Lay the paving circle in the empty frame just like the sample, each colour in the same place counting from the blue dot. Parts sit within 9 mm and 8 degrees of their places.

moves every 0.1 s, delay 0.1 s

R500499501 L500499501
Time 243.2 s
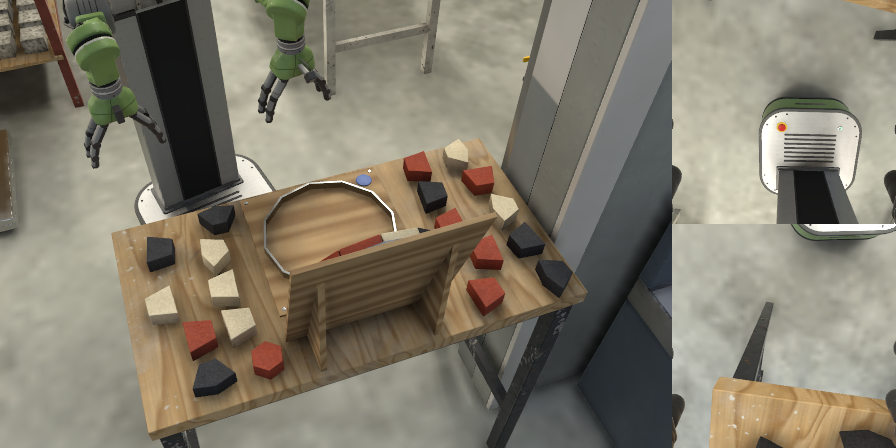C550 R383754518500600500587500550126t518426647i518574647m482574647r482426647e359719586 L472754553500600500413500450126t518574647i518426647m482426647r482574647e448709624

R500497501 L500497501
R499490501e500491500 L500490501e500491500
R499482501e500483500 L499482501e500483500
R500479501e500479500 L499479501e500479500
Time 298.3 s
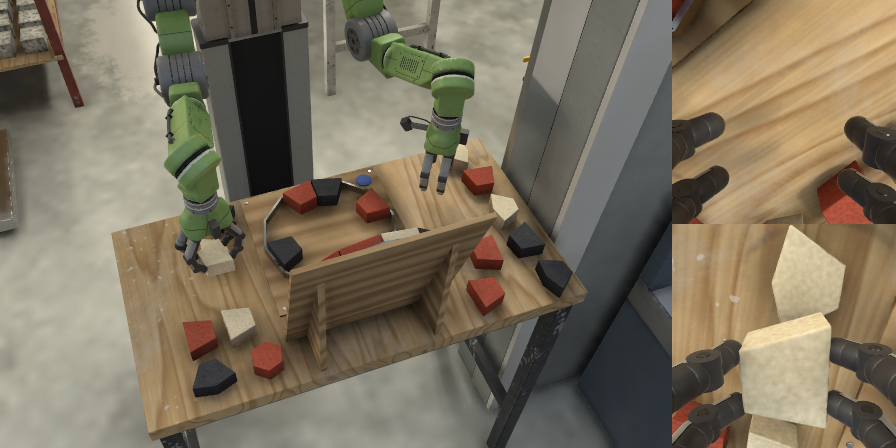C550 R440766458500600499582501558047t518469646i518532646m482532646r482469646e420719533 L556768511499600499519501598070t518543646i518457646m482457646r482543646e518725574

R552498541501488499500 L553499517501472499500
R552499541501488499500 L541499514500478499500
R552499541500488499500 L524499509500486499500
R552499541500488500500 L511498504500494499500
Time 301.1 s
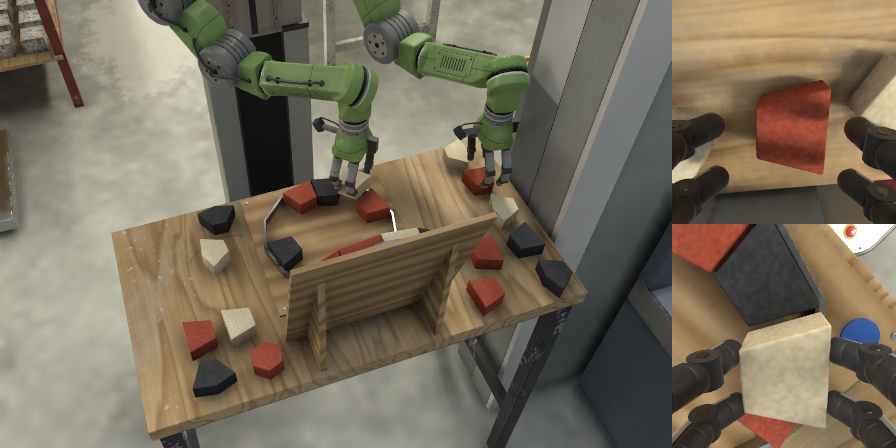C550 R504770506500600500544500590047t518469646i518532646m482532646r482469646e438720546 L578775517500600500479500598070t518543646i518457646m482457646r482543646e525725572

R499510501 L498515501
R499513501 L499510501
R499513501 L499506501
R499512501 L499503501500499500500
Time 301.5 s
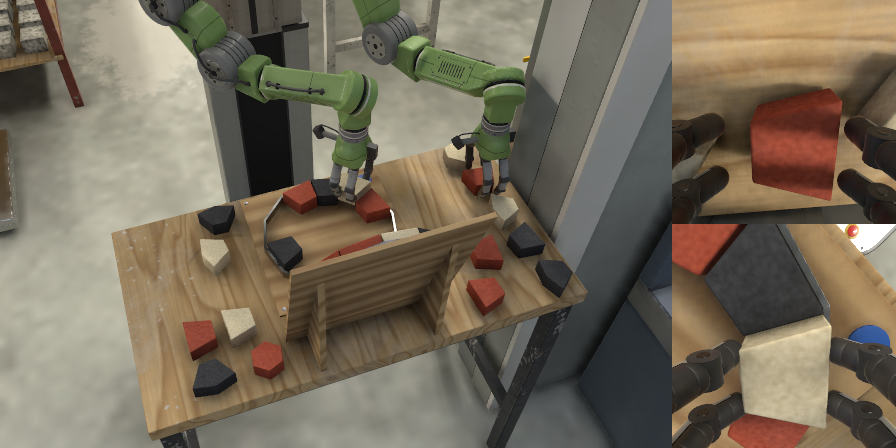C550 R504775506500600500544500590047t518469646i518532646m482532646r482469646e438721546 L578780517500600500479500598070t518543646i518457646m482457646r482543646e525726573

R499509501
R499506502
R499503501
hold
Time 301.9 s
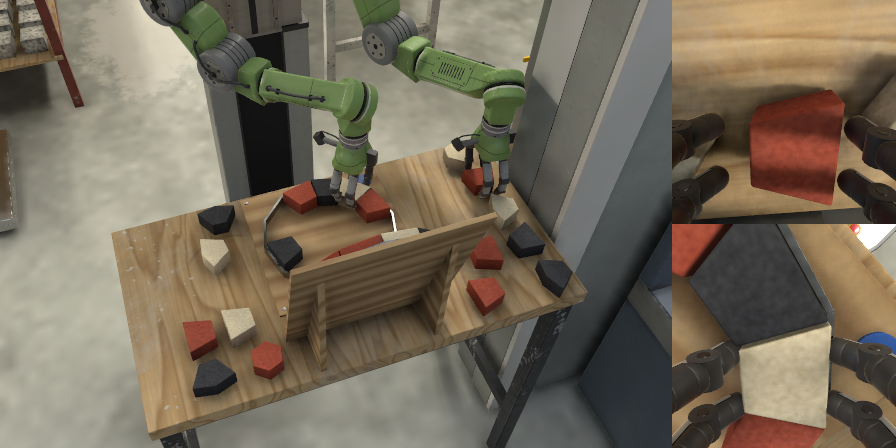C550 R504779506500600500544501590046t518469646i518532646m482532646r482469646e438722546 L577780517500600500479500598070t518543646i518457646m482457646r482543646e525726573

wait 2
R498500501t500511498i500484497m500484497r500515497 Lt500495500i500505500m500505500r500495500
Rt500501500i500499500m500499500r500501500
Rt500499500i500501500m500501500r500499500 Lt500495500i500505500m500505500r500495500
Rt500499500i500502500m500502500r500499500 Lt500495500i500505500m500505500r500495500
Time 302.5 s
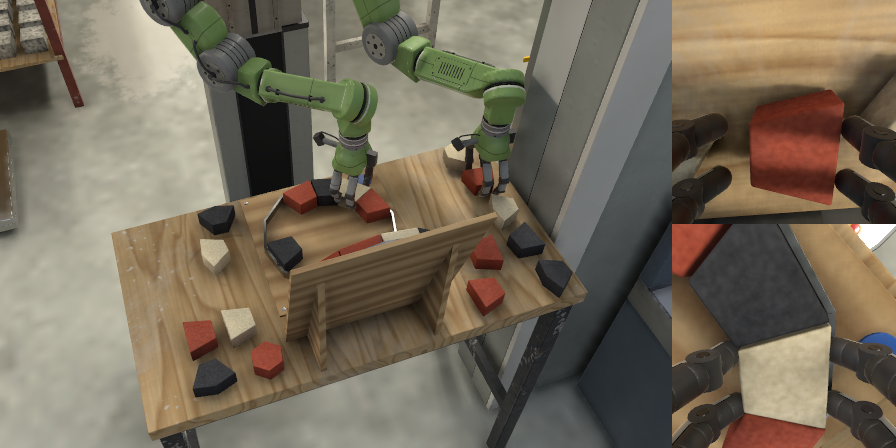C550 R504779506500600500544500590049t518468647i518533647m482533646r482468646e438722546 L577780517500600500479500598063t518539646i518461647m482461646r482539646e525726573

Rt500498500i500502500m500502500r500499500 Lt500495500i500505500m500505500r500495500
R499500501t500498500i500502500m500502500r500498500 Lt500501500i500505500m500505500r500499500
Rt500491500i500508500m500508500r500491500 Lt500502500i500505500m500505500r500501500
Rt500491500i500509500m500509500r500490500 Li500505500m500505500
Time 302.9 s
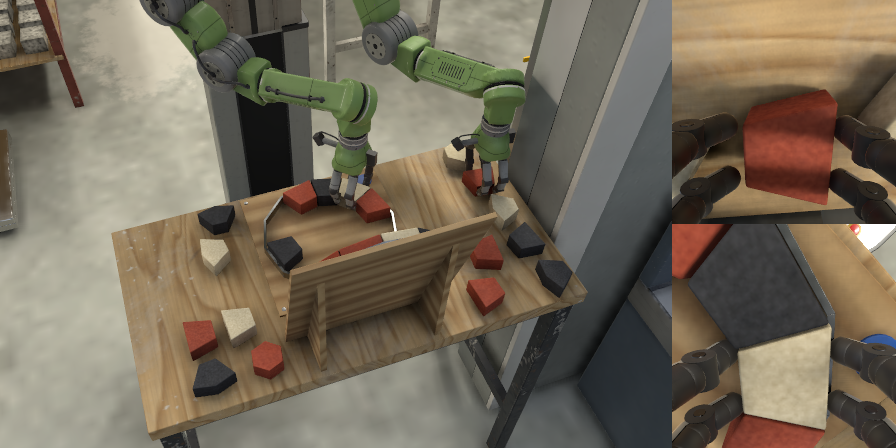C550 R504779507500600500544500590054t518465647i518535646m482535646r482466646e437722546 L577780517500600500479500598055t518537647i518466647m482466646r482537646e525726573

Ri500507500m500507500r500493500 Li500505500m500505500
Li500505500m500505500
Rr500499500 Li500501500m500501500
Lt500492499i500511498m500510498r500488499
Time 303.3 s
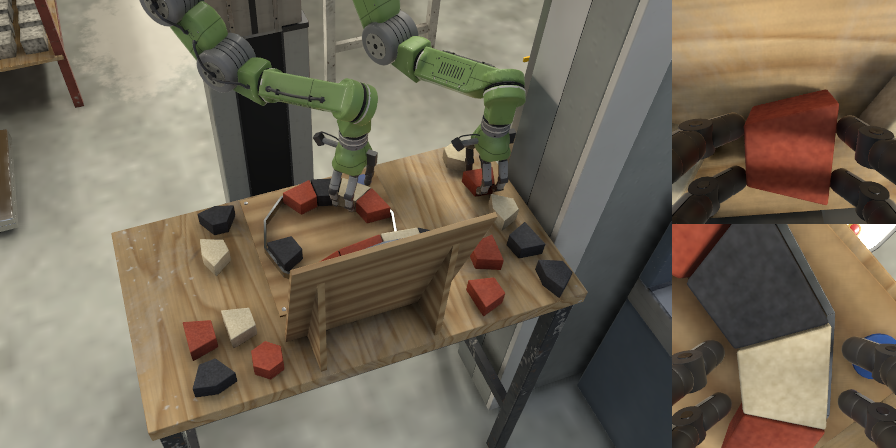C550 R504779507500600500544500590070t518457647i518543647m482543646r482458646e437722546 L577780517500600500479500598052t518538646i518470647m482470647r482538646e525726573

Lt500483497i500521493m500521493r500476495
Lt500477495i500530489m500530489r500468491
R499496501 L499495501t500479495
R499489500 L499488501
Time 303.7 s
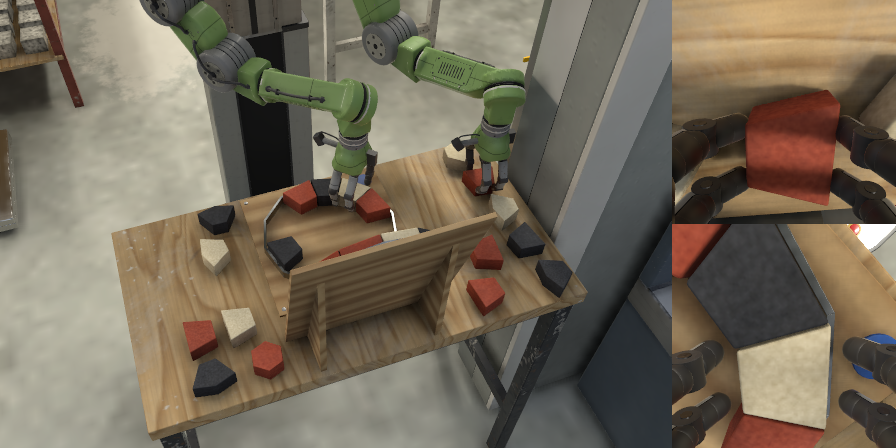C550 R504778507500600500544500590070t518457647i518543647m482543646r482457646e437722546 L577780517499600500479500598046t518535646i518472646m482472646r482535646e525726573

R498483498 L499481500
R495480494500502500500 L498477500500501500500
R488481484500505500500 L491476496500507500500
R478484469500508500500 L479479489500516500500
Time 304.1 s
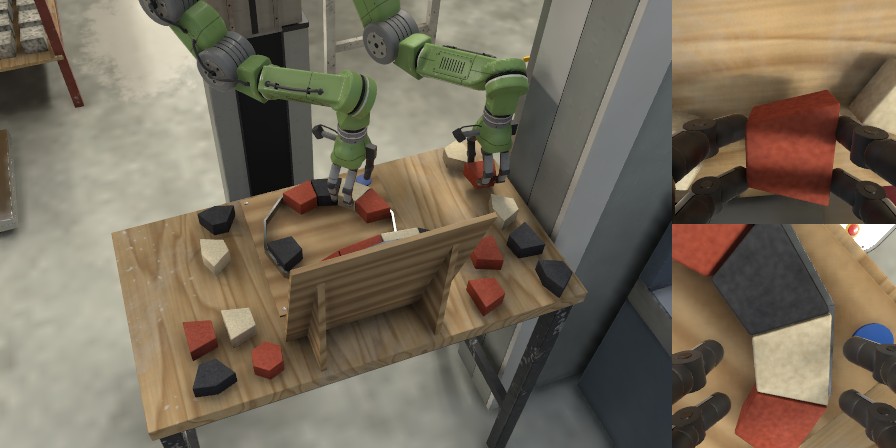C550 R502771503500600500547500588070t518457647i518543647m482543646r482457646e437720545 L576772516500600500482500598046t518535646i518472646m482472646r482535646e525724572

R469489456500511500500 L464484481500529500500
R464494449500513500500 L450488473500541499500
R463497446500514500500 L441492468500548500500
R463499446500514500500 L438494466500551500500
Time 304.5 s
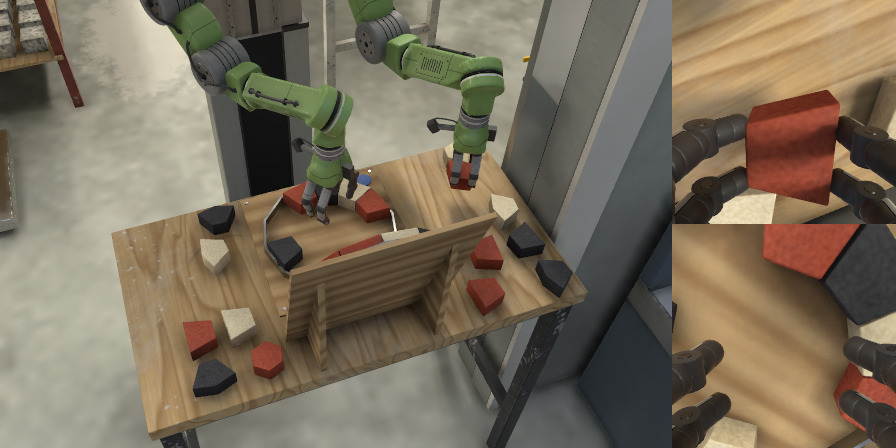C550 R488768483500600500562499579070t518457647i518543647m482543646r482457646e435719537 L557767506500600500536500593046t518535646i518472646m482472646r482535646e519724570

R463499447499514500500 L438497466500552500500
R464499447499514501500 L438499467500552500500
R464499446499515501500 L440500468500549501500
R463499446499515500500 L444501470500545501500
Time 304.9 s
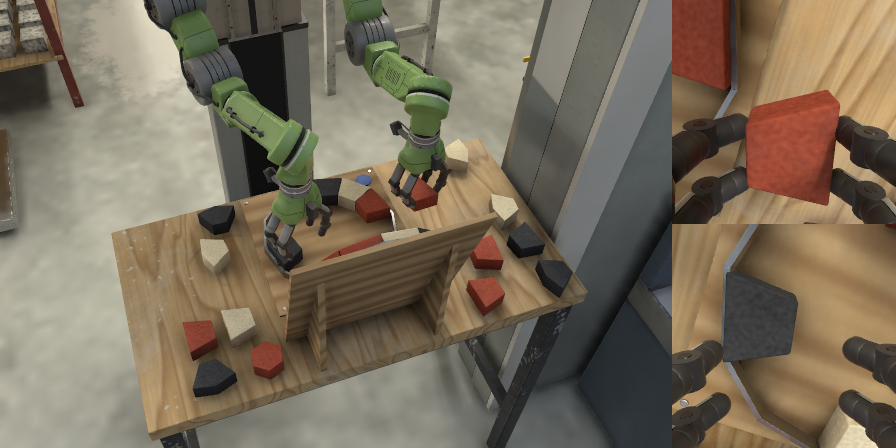C550 R473768459500600501577500564070t518457647i518543647m482543646r482457646e433715525 L531767491501600501590499543046t518535646i518472646m482472646r482535646e512722564

R463499446499514500500 L457502477499536501500
R464498446499514500500 L473501486499523501500
R466498449499514500500 L488499495499511500500
R468498453499513500500 L496498499
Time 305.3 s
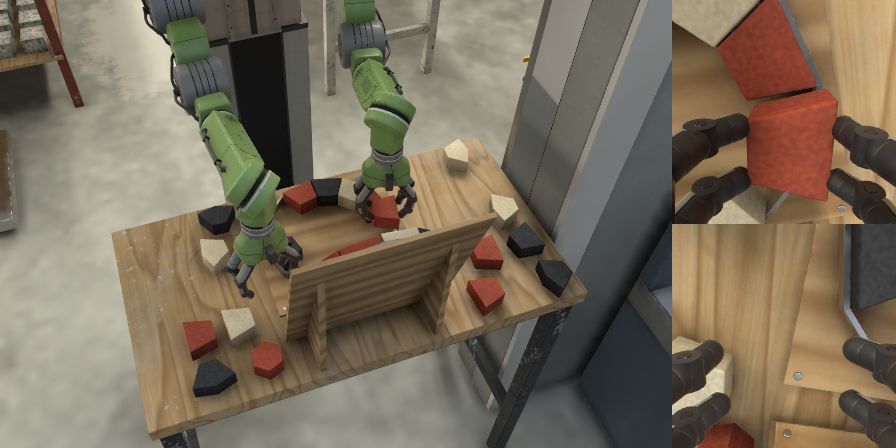C550 R457768436501600501589499546070t518457647i518543647m482543646r482457646e430707509 L518768484501600500600499507046t518535646i518472646m482472646r482535646e508720560

R475498464499510500500
R485498479499506500500 L500498501500499501500
R494498492
R499498498
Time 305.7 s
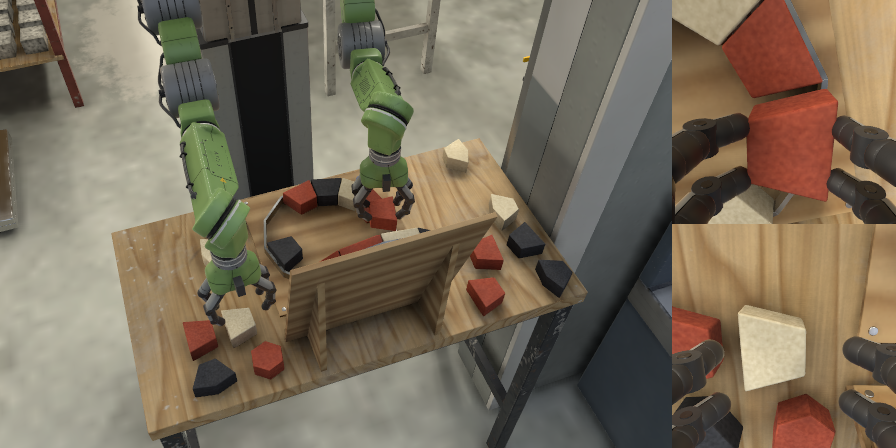C550 R450768425501600501593499537070t518457647i518543647m482543646r482457646e428700499 L518768484500600500600500507046t518535646i518472646m482472646r482535646e508720560

R500499501499500501500
hold
hold
hold
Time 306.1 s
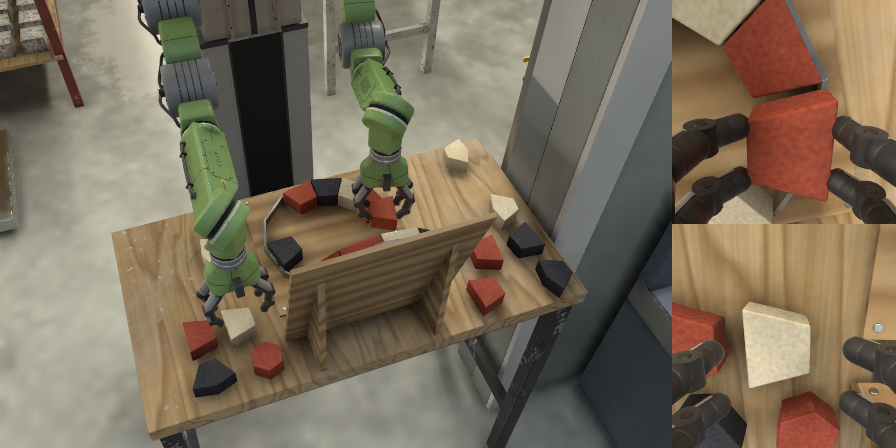C550 R450768425500600500593500537070t518457647i518543647m482543646r482457646e428700499 L518768484500600500600500507046t518535646i518472646m482472646r482535646e508720560

hold
R501498502 L501499501
hold
L501498502
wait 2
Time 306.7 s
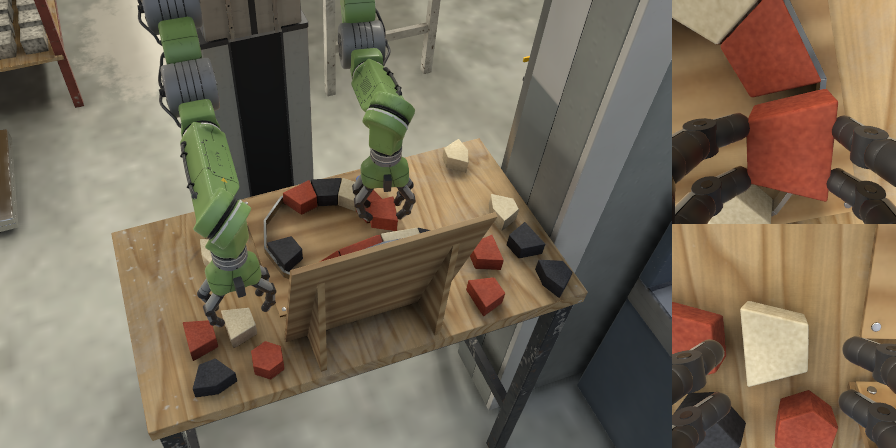C550 R450768425500600500593500537070t518457647i518543647m482543646r482457646e429700499 L519768484500600500600500507046t518535646i518472646m482472646r482535646e509720560

R500505502 L498499500501500500500
R500512502 L497500500503500500500
R499517502 L497501500
R499518502 L498503500501501500500
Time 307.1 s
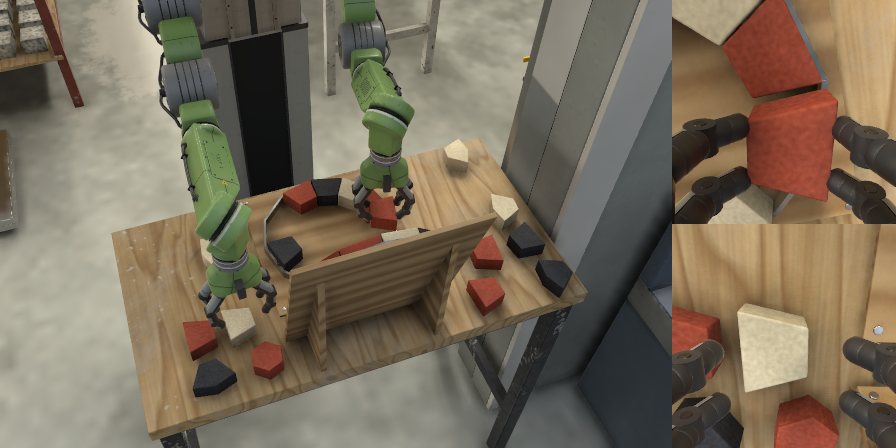C550 R450771425500600500593500537070t518457647i518543647m482543646r482457646e429700499 L518768484500600503600500508046t518535646i518472646m482472646r482535646e508720558

R499517502 L499506501
R500515502 L500510502
R500511502 L500513502
R500506502 L500513501
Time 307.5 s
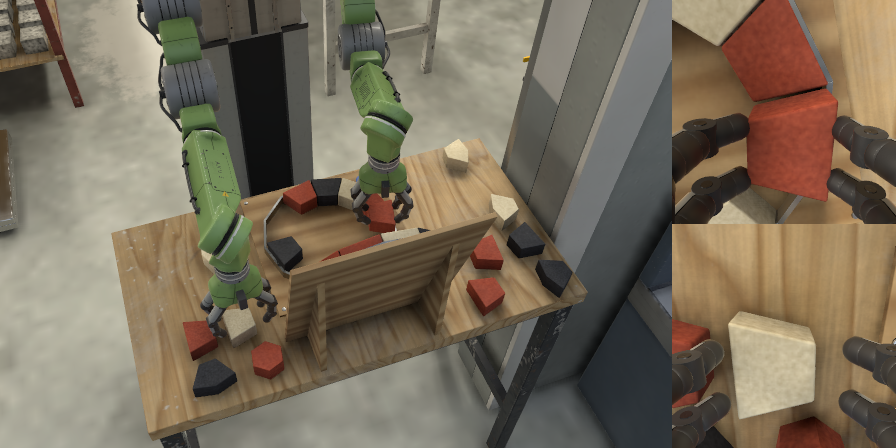C550 R450779425500600501593500537070t518457647i518543647m482543646r482457646e429699498 L518772484500600503600500507046t518535646i518472646m482472646r482535646e508721558

L500512501
L501509501
R499499502 L501506502
L501502502
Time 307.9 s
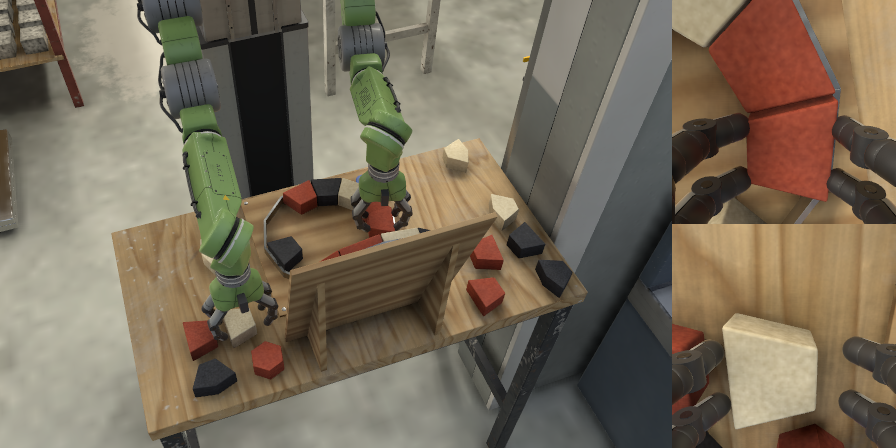C550 R450780425500600500593500537070t518457647i518543647m482543646r482457646e429699497 L518777484500600503600500507046t518535646i518472646m482472646r482535646e508721559

L500500501
L500499501
R500499502
hold
Rt500503500i500497500m500497500r500503500 L500500501t500485496i500522493m500522493r500477494
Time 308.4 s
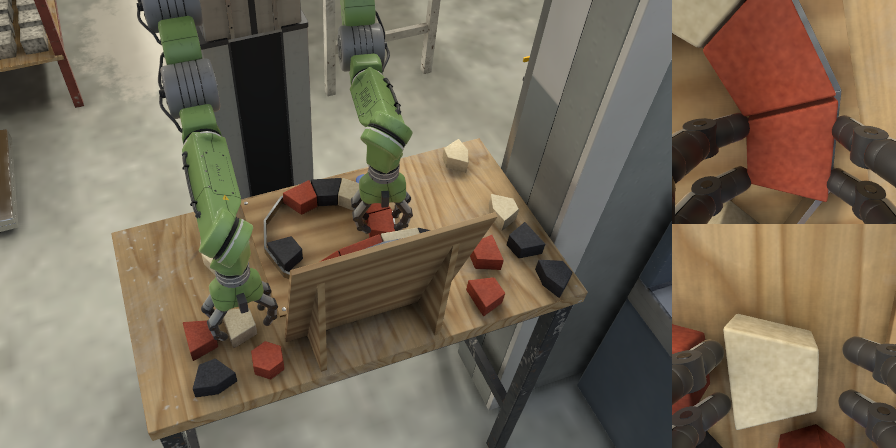C550 R450780425500600500593500537070t518457647i518543647m482543646r482457646e429698497 L518778484500600503600500507046t518535646i518472646m482472646r482535646e508722559

Rt500505500i500495500m500495500r500505500 Lt500495499i500508498m500508498r500492499
Rt500505500i500495500m500495500r500505500 Lt500501500i500499500m500499500r500501500
Rt500505500i500495500m500495500r500505500 Lt500501500i500499500m500499500r500501500
Rt500499500i500495500m500495500r500500501 Lt500502500i500498500m500498500r500501500
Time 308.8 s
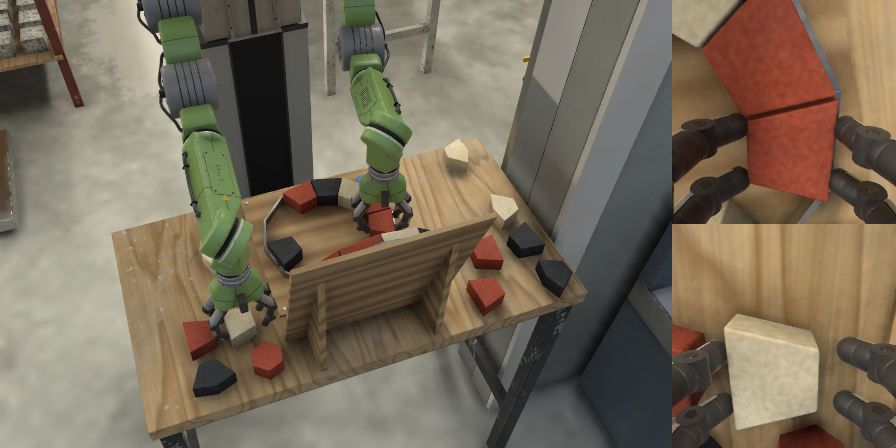C550 R450780425500600500593500537061t518462647i518538647m482538646r482461647e429698497 L518778484500600503600500507050t518537646i518470646m482470646r482537646e508722559

Rt500499500i500495500m500495500r500499500 Lt500502500i500498500m500498500r500502500
Ri500495500m500495500 Lt500505500i500493500m500493500r500505500
Ri500495500m500495500 Lt500505500i500489500m500490500r500506500
Ri500495500m500495500 Lt500502500i500491500r500504500
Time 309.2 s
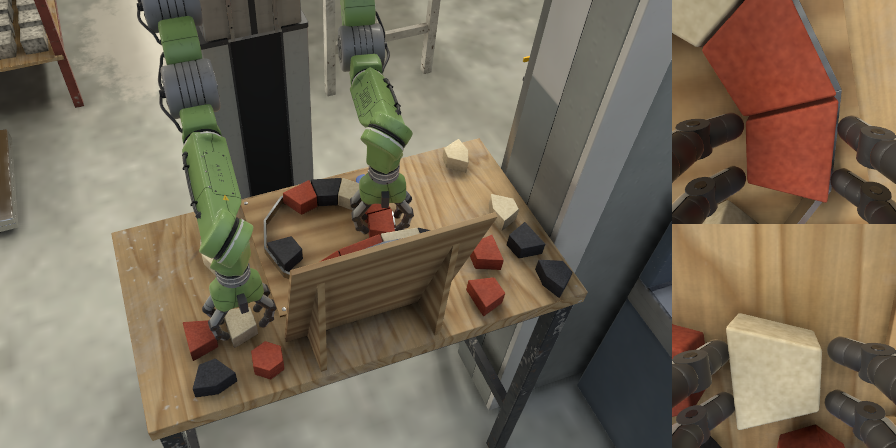C550 R450780425500600500593500537056t518461647i518533647m482532647r482460647e429698497 L518778484500600503600500507061t518541646i518464646m482465646r482541646e508722559

Ri500495500m500495500 Lr500501500
Ri500495500m500495500 Lr500499500
Ri500495500m500495500
Rt500504500i500495499m500495499r500505500
Rt500512498i500485495m500485495r500517497
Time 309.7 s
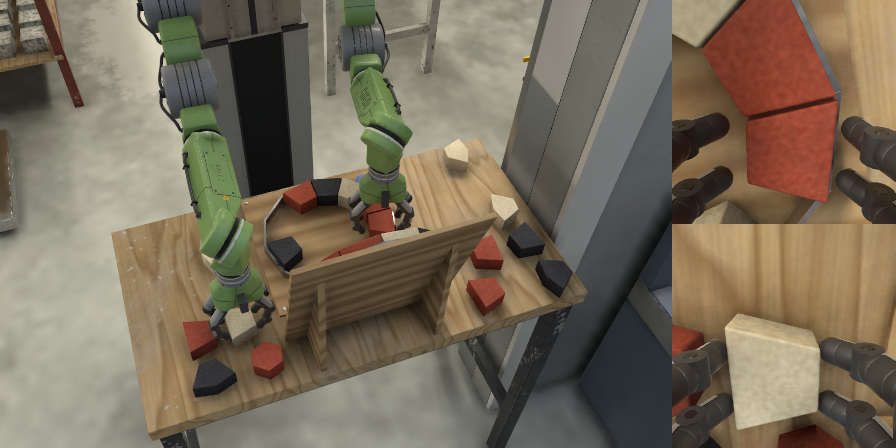C550 R450780425500600500593500537050t518461647i518527647m482527647r482461647e429698497 L518778484500600503600500507066t518541646i518459646m482460646r482542646e508722559

Rt500521496i500475491m500475491r500529494
Rt500522495i500471489m500471489r500532492
R500497502 L500498501
R500491502i500471489r500530492 L500493501
R500483502 L501487502
R500477502 L505482504
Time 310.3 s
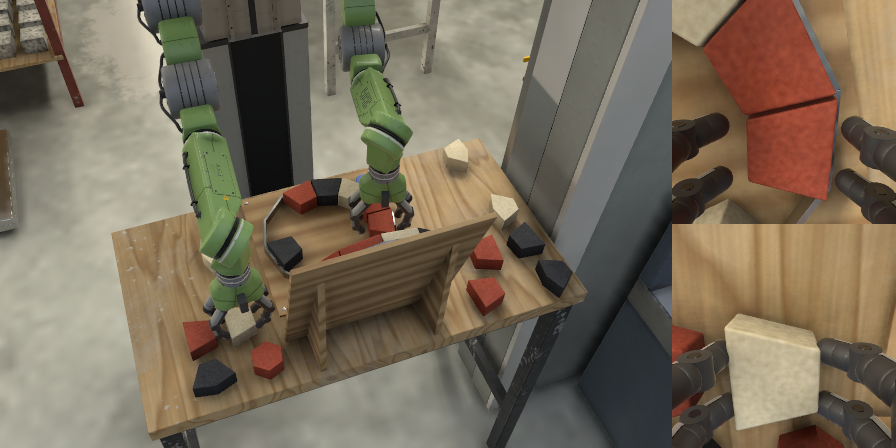C550 R450779425500600500593500537047t518463646i518526646m482526646r482463646e429700498 L518776484500600503600500507066t518541646i518459646m482460646r482542646e508721559

R500476505500501500500 L512481507499499500500
R503478515500502500500 L528484515499497500500
R507481527500504500500 L546487522500496500500
R511486542500506500500 L558492528500495500500
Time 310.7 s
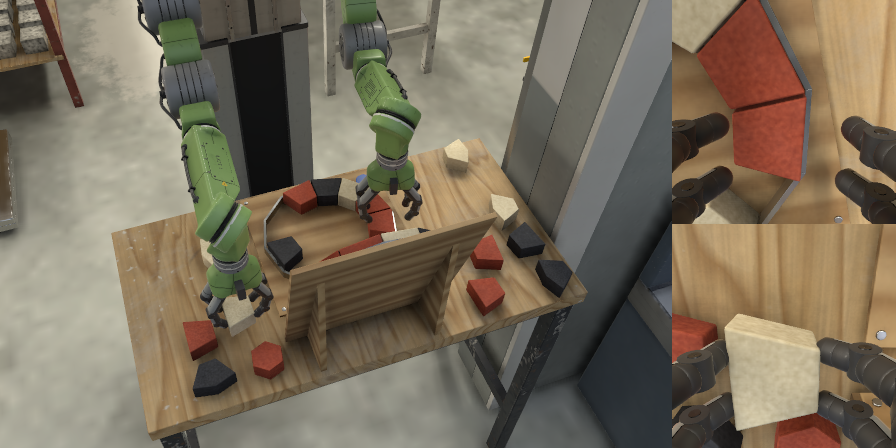C550 R451770429500600500594500535047t518463646i518526646m482526646r482463646e428705505 L526769488500600502600500509066t518541646i518459646m482460646r482541646e512721562

R514490552500508500500 L563495530499494499500
R516494559501509500500 L561498530499494499500
R516496559501509500500 L553499526499495499500
R515499559501509500500 L536499518500497499500
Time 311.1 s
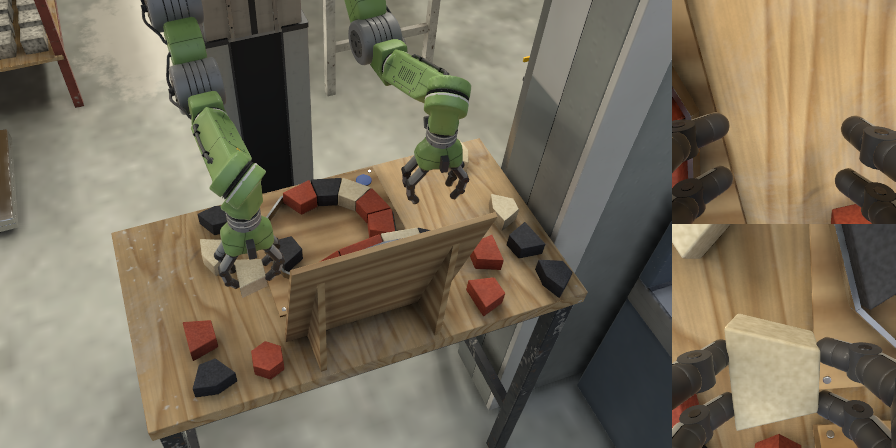C550 R457766450501600499597500524047t518463646i518526646m482526646r482463646e427716524 L552768499499600500598501517066t518541646i518459646m482460646r482541646e519721567

R515502558501509500500 L519499509500498499500
R514503555501509500500 L507499503
R511503548501508501500e493507531
R508502533501506500500e495503520
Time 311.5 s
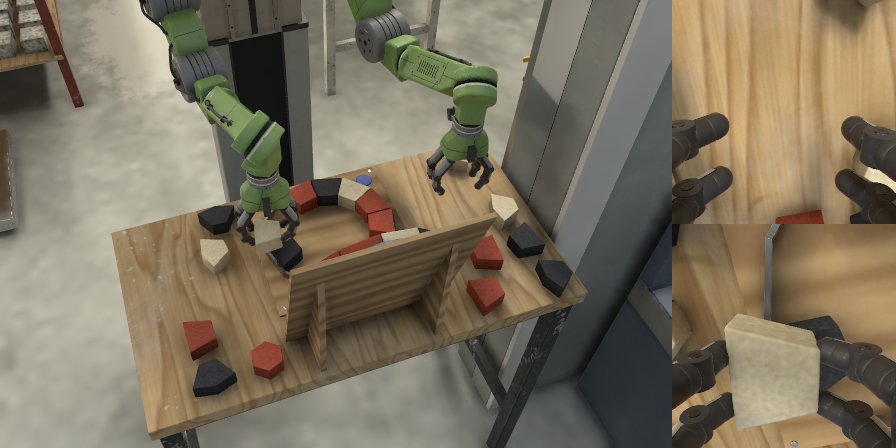C550 R463767474501600499599500511047t518463646i518526646m482526646r482463646e424722541 L560768503500600500598500520066t518541646i518459646m482460646r482541646e520721568

R505502519501503500500e497502510
R502501508e500501503
Re500500500
hold
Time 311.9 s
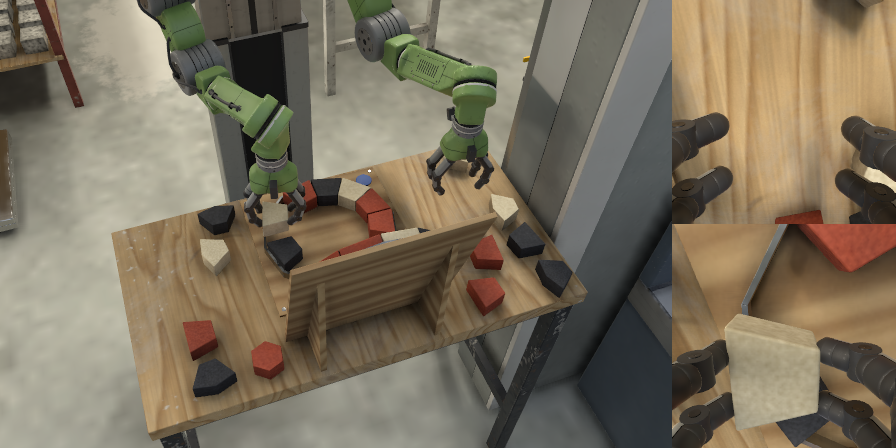C550 R465768481500600500600500507047t518463646i518526646m482526646r482463646e423723543 L560768503500600500598500520066t518541646i518459646m482460646r482541646e520720568

hold
hold
hold
hold
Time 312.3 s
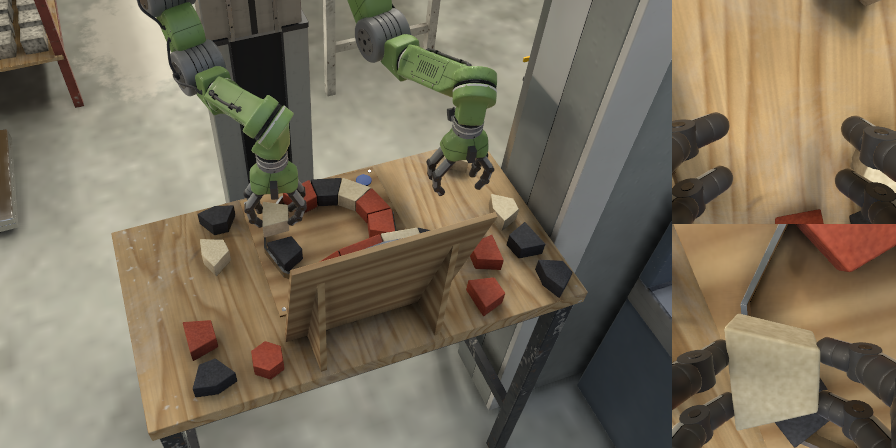C550 R465768480500600500600500507047t518463646i518526646m482526646r482463646e423723543 L560768503500600500598500520066t518541646i518459646m482460646r482541646e520720568

R498499501 L498499501
hold
hold
hold
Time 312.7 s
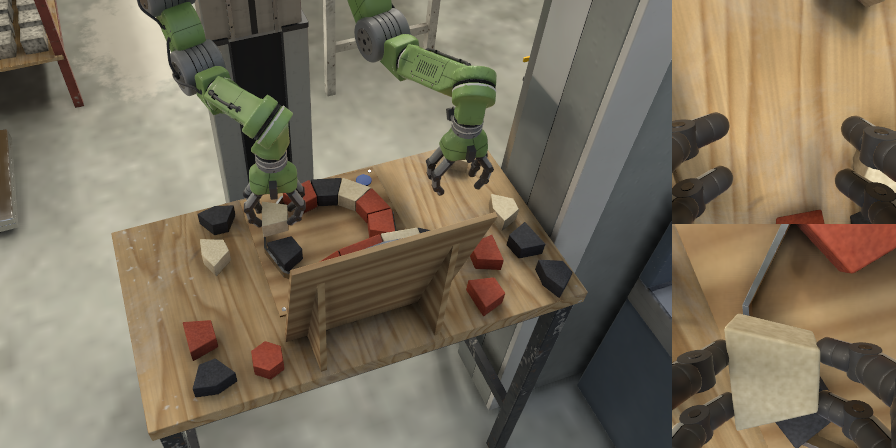C550 R465768481500600500600500507047t518463646i518526646m482526646r482463646e423723544 L559768503500600500598500520066t518541646i518459646m482460646r482541646e520721568

R501499501
R502500501501500501500
R503501500
R503502499501500501500
R502503500
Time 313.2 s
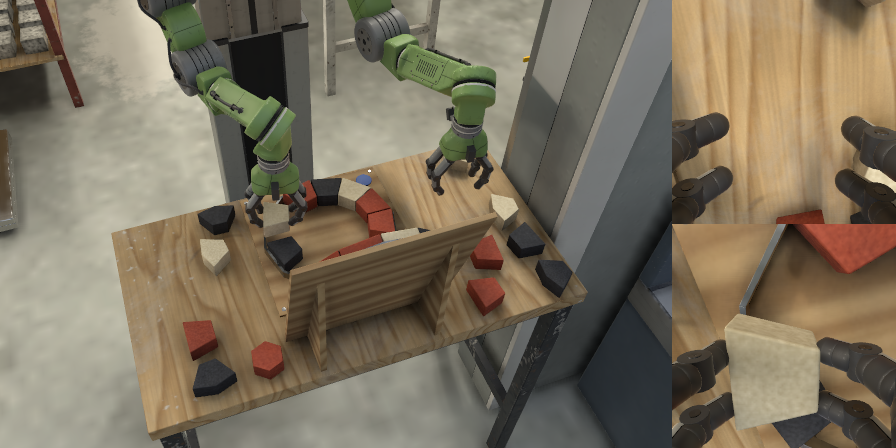C550 R466768480499600501600501507047t518463646i518526646m482526646r482463646e424722542 L559768503500600500598500520066t518541646i518459646m482460646r482541646e520721568

R500504500
R499507501
R499510501500500500500
R499513501
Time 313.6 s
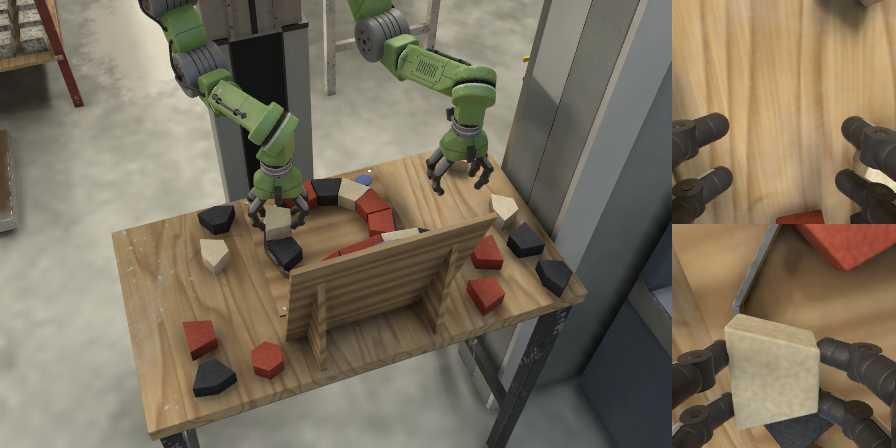C550 R466772480499600502600501507047t518463646i518526646m482526646r482463646e424723542 L559768503500600500598500520066t518541646i518459646m482460646r482541646e520721568

R500513501
R499512501
R498510501
R498506501
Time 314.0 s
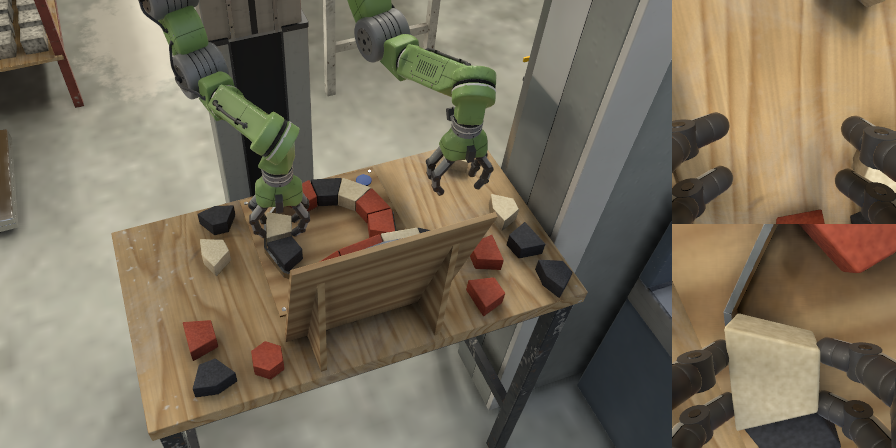C550 R466777480498600502600501507047t518463646i518526646m482526646r482463646e424724543 L559768503500600500598500520066t518541646i518459646m482460646r482541646e520721568

R499503501
hold
hold
R499500501t500516497i500478493m500479493r500523495
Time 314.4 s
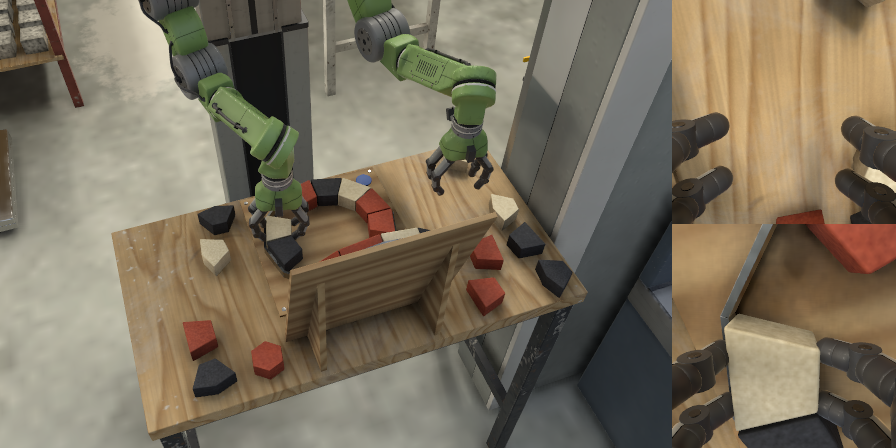C550 R466779480499600502600501507047t518463646i518526646m482526646r482463646e424725543 L559767503500600500598500520066t518541646i518459646m482460646r482541646e520721568

Rt500505499i500492498m500492498r500508499
Rt500499500i500501500m500501500r500499500
Rt500499500i500501500m500501500r500499500
Rt500499500i500502500m500502500r500499500
Rt500498500i500502500m500502500r500499500
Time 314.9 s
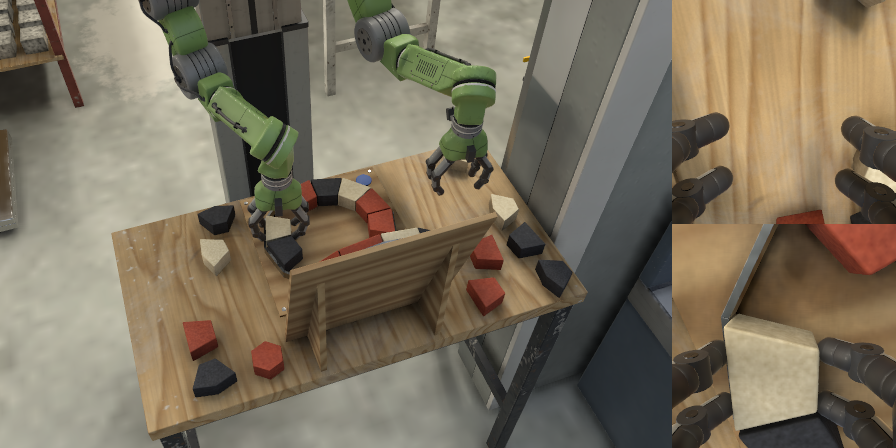C550 R466779480499600502600501507052t518461647i518528646m482528646r482460646e424725543 L559768503500600500598500520066t518541646i518459646m482460646r482541646e520720568

Rt500495500i500507500m500507500r500495500
Rt500493500i500514500m500514500r500493500
Rt500496500r500495500
Rt500499500r500499500
Rt500502500m500504500r500502500
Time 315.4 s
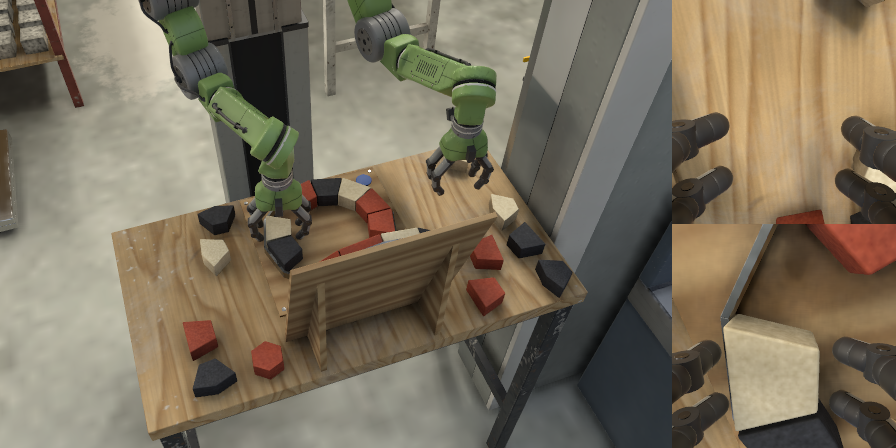C550 R466779480498600502600501507070t518455647i518540646m482540646r482455647e424725543 L559768503500600500598500520066t518541646i518459646m482460646r482541646e520721568

R499499500
R499498500t500502500
R499492501
R499486501
